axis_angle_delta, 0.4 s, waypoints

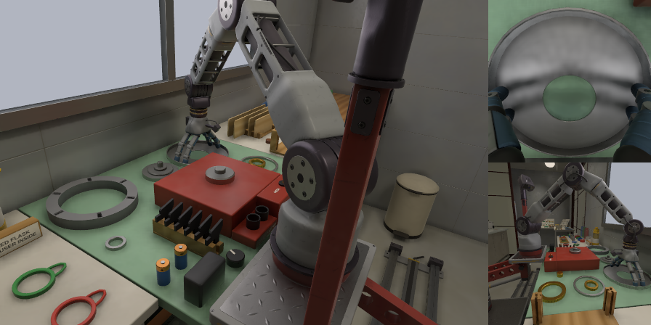R 843 -316 2, 0 0 -100, 0 100 0, 126, tips 19 -93 133, 18 94 134, -18 94 134, -18 -94 134. Base. Camera 182 518 486, 44 -79 -43, -85 -52 6

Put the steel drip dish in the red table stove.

position: 0.0 -0.1 -0.3; rotation: -0.51 -0.80 -0.31 0.1; thumb: 0.0 -0.7 -0.6; index: 0.0 0.8 -0.4; middle: 0.0 0.8 -0.5; ring: 0.0 -0.8 -0.4
